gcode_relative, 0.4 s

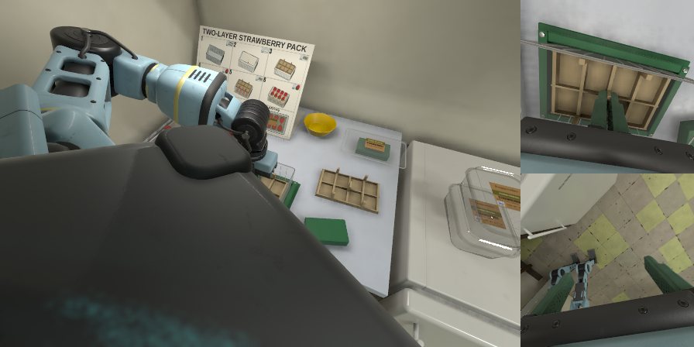R 331 -373 200, 0 0 -100, 0 -100 0, 110. L 339 377 38, 2 1 -100, 47 -88 0, 4. Base. Head 53 50. Camera 124 62 527, 39 52 -76, 80 -60 0

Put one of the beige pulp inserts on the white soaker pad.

T2 G91 G1 X-0.1 Y0.0 Z-0.3 A0.0 B0.0 C0.0 S17.2
